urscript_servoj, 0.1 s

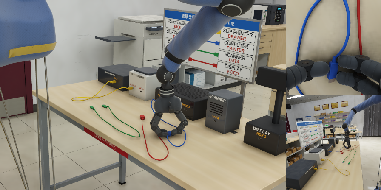R joints 76 56 -118 113 -56 -29 6, 564 -372 803, 8 -8 -99, -72 68 -11, 12, tips 0 -18 158, 15 16 159, -15 16 159. Torso joints 891. Base. Camera -562 -1204 1426, 72 63 -31, 67 -74 4
servoj([1.3210, 0.9725, -2.0553, 1.9718, -0.9778, -0.5008, 0.1063])
rq_move(235)
set_thumb([0.000, -0.018, 0.158])
set_index([0.015, 0.016, 0.159])
set_middle([-0.015, 0.016, 0.159])
set_torso([0.891])
set_base([0.000, 0.000, 0.0000])

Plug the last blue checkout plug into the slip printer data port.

servoj([1.3198, 0.9901, -2.0355, 1.9253, -0.9633, -0.3623, 0.0458])
rq_move(242)
set_thumb([0.000, -0.015, 0.157])
set_index([0.015, 0.015, 0.159])
set_middle([-0.015, 0.015, 0.159])
set_base([0.000, 0.000, -0.0005])
